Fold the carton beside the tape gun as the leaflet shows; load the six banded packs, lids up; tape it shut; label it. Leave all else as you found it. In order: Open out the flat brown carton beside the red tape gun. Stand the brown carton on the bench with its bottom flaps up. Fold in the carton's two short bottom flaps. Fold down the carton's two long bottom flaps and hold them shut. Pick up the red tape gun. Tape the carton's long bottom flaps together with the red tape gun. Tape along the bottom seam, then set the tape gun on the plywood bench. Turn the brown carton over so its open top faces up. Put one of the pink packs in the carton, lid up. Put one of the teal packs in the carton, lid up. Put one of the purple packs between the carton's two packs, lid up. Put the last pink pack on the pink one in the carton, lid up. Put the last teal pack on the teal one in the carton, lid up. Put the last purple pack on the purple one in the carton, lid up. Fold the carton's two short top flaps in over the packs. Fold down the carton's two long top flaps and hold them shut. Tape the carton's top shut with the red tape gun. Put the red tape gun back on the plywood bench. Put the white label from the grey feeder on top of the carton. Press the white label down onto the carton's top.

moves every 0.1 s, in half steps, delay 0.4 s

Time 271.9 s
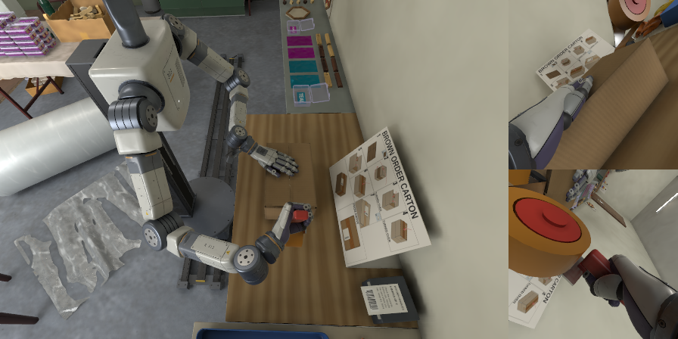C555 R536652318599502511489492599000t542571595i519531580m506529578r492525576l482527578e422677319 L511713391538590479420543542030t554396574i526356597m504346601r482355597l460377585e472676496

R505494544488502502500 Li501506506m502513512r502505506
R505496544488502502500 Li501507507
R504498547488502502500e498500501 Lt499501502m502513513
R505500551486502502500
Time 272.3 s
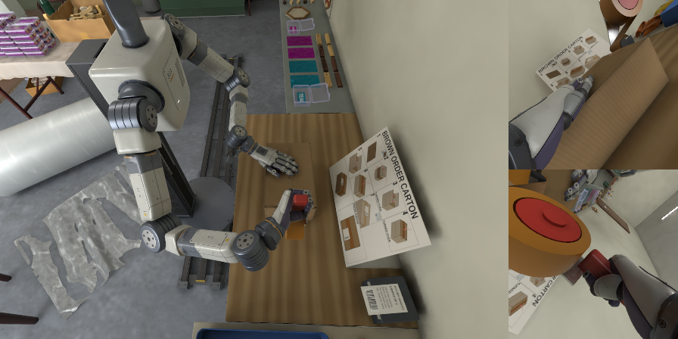C555 R536647325599502512488502599000t542572595i519531580m506529577r492525576l482527578e422675317 L511713391538590479420543542030t555396574i527356596m504346601r482355597l460377585e472676496

R507502557486502502500 Lm502513513r501504506
R507504565486502502500 Lt500500501
R507504571486502502500 L497528505i501507507
R508506577485502500500 Lt499500501i501507508r502506507
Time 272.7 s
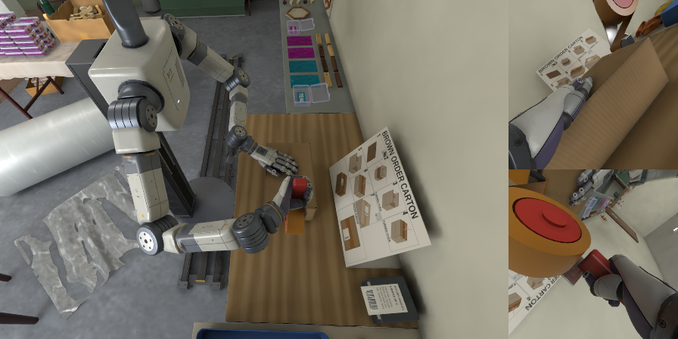C555 R537645334599505511488517598000t542571595i519531580m506529577r492525576l482527578e422672314 L511713391538590479420543542030t554396574i527357596m504346602r482355597l460377585e472676496

R509506579485502500500 Lt497500501r502507508
R508504581487502500500e523502506 Lt496500501i501508508r502508508
R508502581489502499500 Lt498500501i501507507r502508508
R508500583492504500500t500515484 Lr501504503
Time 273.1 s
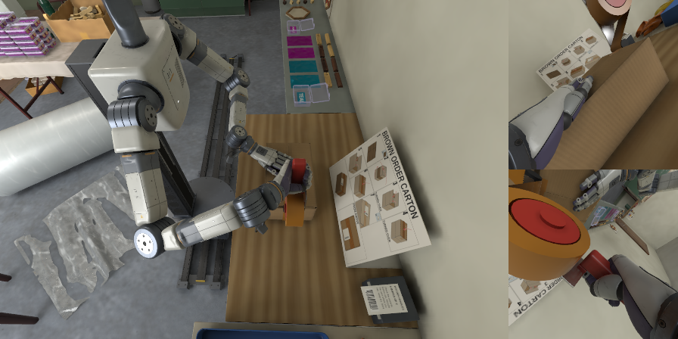C555 R537644345599508510487534593000t543571596i519531580m505529577r492526576l482528579e423667310 L511713391538590480420543542029t554396574i527357597m504346602r482355598l460377585e472676496

R508498583494504502500 Lr501505504
R508504583498504501500 Lr501504503
R509512570498502499500t500513486r499501499 Lt499499500i501506507r501504504
R507510544
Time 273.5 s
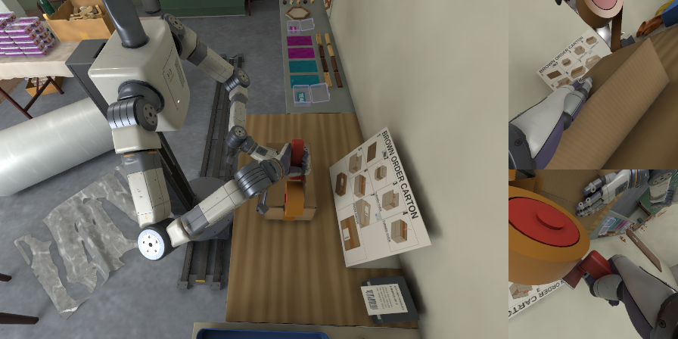C555 R538644359599510509487550586000t544570596i519531580m505529577r492526576l482529580e429664308 L512713391539590480420544542029t552396575i527357597m504347602r482356598l460377585e472676496

Lt500499499r500503504
R505508503504502499500 Lt502501499i500507507
Lt501500499r500505506
Lt503501500
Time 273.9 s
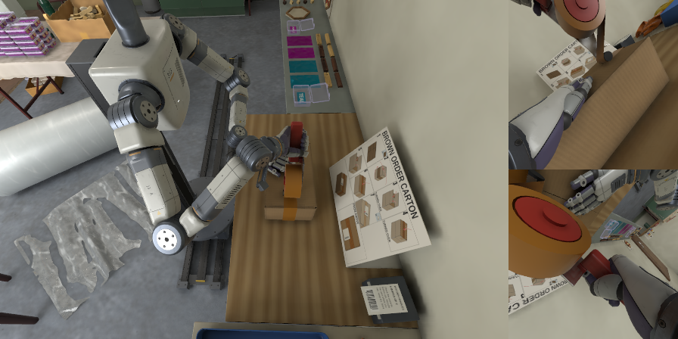C555 R539644372599511508487554583000t544572594i519531579m506529577r492525575l482528579e438665312 L512713391538590479420543542029t552395575i528356597m505346602r483355597l460377585e472676496

Lt501500500i500507507
L497516503t502501500m501514513
L497498503
L497480503
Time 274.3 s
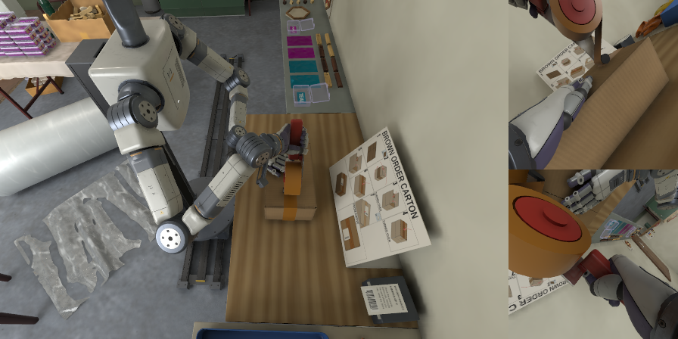C555 R539644373599511508488554583000t544572594i519531579m506529577r492525575l482528579e438666313 L511713391538590479420543542029t555396574i527356597m505346602r483355597l460377585e472676496

L497466503
L499468502r500500499e517484501
L501480502i500496496m500509507r499496496e515486500
L502494501i500494494m499494495
Lm499487489r500497497
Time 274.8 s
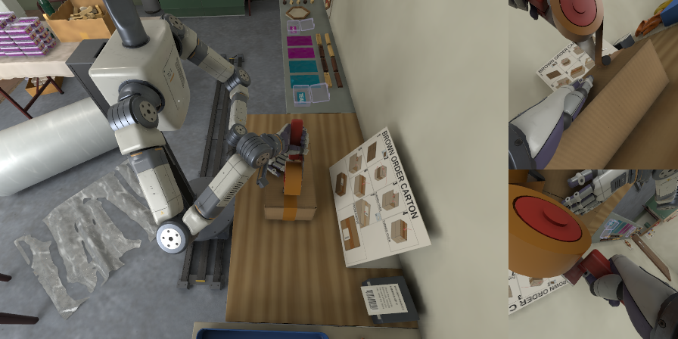C555 R539644373599511507488553584000t544572594i519531579m506529577r492525575l482528579e438666313 L511711391536591481419541543026t555396574i527360601m505351606r483358601l460377585e473675496

Lm499486487r500499499
L500498500
L494490500m500499498
L483482499m500501500
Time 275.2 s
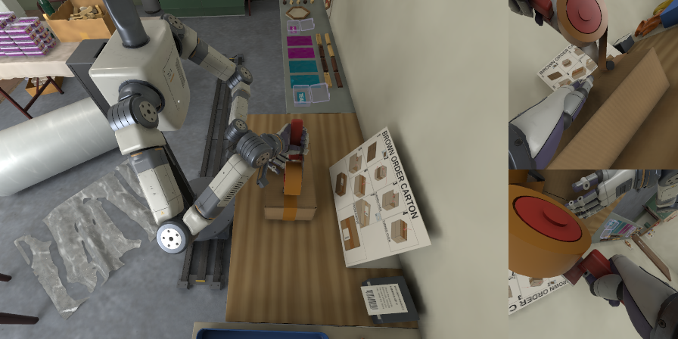C555 R539644373599511508487553584000t544572594i519531579m506529577r492525575l482528579e438666313 L511707392534592482418538544023t556396574i527358599m505357613r482356598l460377585e476673496

L454484501m500501500
L425494502m500496495
L413506503e472526496
L423516502e474524495
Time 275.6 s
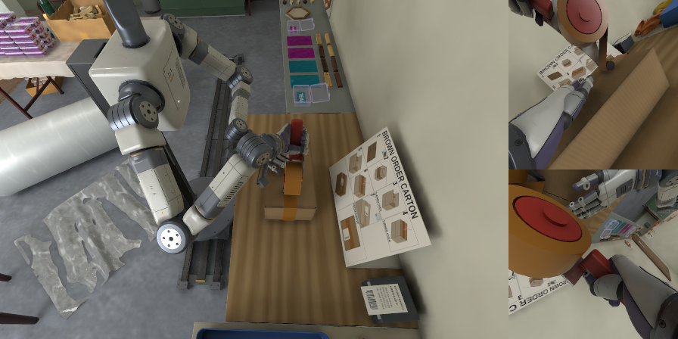C555 R539644373599511508487553584000t544572594i519531579m506529577r492525575l482528579e438666313 L510706392533593482418538544028t556396574i527357598m504350606r482355597l460377585e476673496

L452532502e479520498
L477548501m500501500e480518502
L496554501m500497496e484512503
L500552500e486510502
